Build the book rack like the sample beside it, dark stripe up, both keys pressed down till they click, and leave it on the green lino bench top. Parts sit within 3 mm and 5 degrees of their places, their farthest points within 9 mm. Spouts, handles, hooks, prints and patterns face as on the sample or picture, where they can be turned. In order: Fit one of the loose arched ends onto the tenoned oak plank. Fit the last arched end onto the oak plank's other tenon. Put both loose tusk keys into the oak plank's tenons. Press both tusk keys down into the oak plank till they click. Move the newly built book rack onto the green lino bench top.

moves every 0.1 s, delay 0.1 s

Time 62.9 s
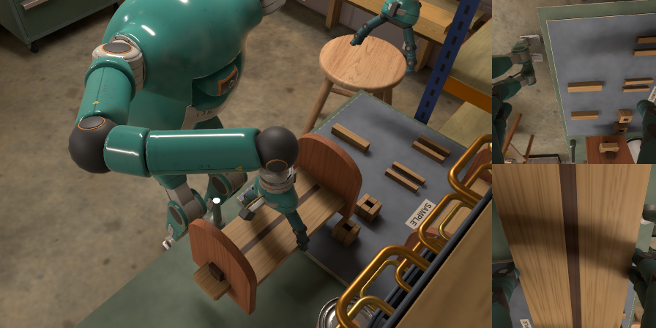C550 R516698374507600506431501572122t500430646i512569647m488569647e438650383 L587681487479595477565496424127t500582641i512419643m488419643e585642571

R468505463e478505498
R471514467e482507498
R474520472499501501500e483507499
R478522477e486508499
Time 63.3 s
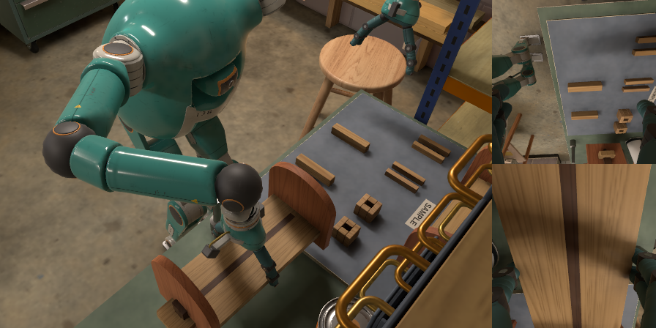C550 R501702358507600506431500573122t500430646i512569647m488569647e428652382 L587681487479595477565496424127t500582641i512419643m488419643e585643571

R482522482e489509499
R489518489e492506500
R494513494e495504500
R497510498500500500500e499504499
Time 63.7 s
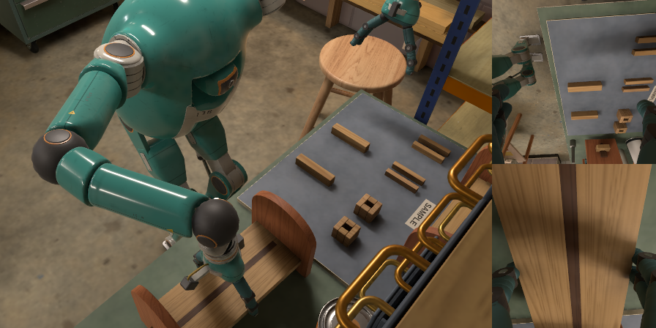C550 R494712350507600506432500573122t500430646i512569647m488569647e423655381 L587681487479595477565496424127t500582641i512419643m488419643e585642571

R499506500e500503499
R500504501e499502500
R500501501
R500500500
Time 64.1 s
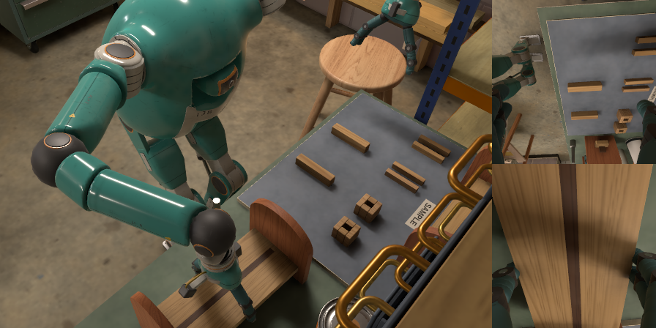C550 R493716349507600506432500573122t500430646i512569647m488569647e423657381 L587681487479595477565496424127t500582641i512419643m488419643e585643571

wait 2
R500502500t500518504i500484503m500485503
R500501500t500501500i500500501m500500501
R500500500t500499500i500501500m500501500
R500498500t500498500i500502500m500502500
R500492501t500497500i500503500m500503500
R500484500t500493498i500507498m500508498
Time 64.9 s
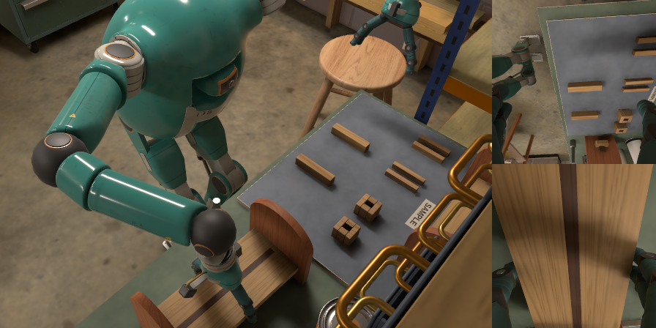C550 R493716349507600506432500573126t500427645i512572646m488571646e423657381 L587681487479595477565496424127t500582641i512419643m488419643e585643571

R500470500t500491496i500509496m500509496
R501458500t500493496e505484503
R501451500e507481504
R500448500t500499499e509481504
